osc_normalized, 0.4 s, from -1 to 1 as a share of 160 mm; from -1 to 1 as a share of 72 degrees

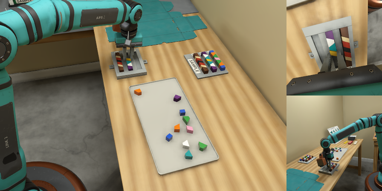R 705 198 36, -6 2 -100, -91 40 7, 18. Camera 215 -580 758, 41 55 -73, 80 -60 0

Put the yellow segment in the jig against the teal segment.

[-0.002, -0.002, -0.014, -0.008, -0.019, -0.001, 0.76]
